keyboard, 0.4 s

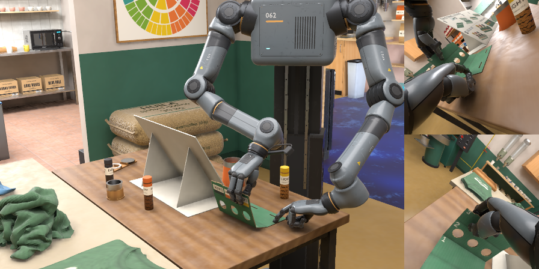R 108 558 1293, -8 100 -5, -78 -10 -62, 0, tips 17 50 120, 25 66 124, 6 64 125, -14 42 56. L 262 670 1298, -32 94 10, 90 33 -28, 0, tips 35 -77 95, 29 -110 120, 6 -40 65, -13 -37 59. Base. Camera 1459, -1 26 96, 100 3 0

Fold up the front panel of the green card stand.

R> d45 r20 w37 k9 j11 thumb 1 1 0 L> index 0 0 1
